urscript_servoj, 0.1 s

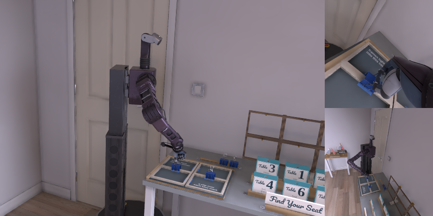R joints 34 76 -89 113 -100 19 138, 283 -236 62, -2 -4 -100, 37 93 -4, 0, tips 16 32 89, 17 41 90, 6 38 53, -8 36 47, -18 35 43. Torso joints 760. Base. Camera 170 -1879 838, 0 97 -26, 100 1 6
servoj([0.6015, 1.3283, -1.5449, 1.9730, -1.7515, 0.3289, 2.4091])
rq_move(255)
set_thumb([0.016, 0.032, 0.089])
set_index([0.017, 0.041, 0.090])
set_middle([0.006, 0.038, 0.053])
set_ring([-0.008, 0.036, 0.047])
set_little([-0.018, 0.035, 0.043])
set_torso([0.760])
set_base([0.000, 0.000, 0.0000])

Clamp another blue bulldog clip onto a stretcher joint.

servoj([0.6068, 1.3190, -1.5305, 1.9928, -1.8877, 0.4018, 2.5519])
set_thumb([0.016, 0.029, 0.089])
set_index([0.017, 0.044, 0.090])
set_middle([0.005, 0.038, 0.053])
set_ring([-0.008, 0.036, 0.048])
set_little([-0.018, 0.035, 0.042])
set_base([0.000, 0.000, -0.0001])
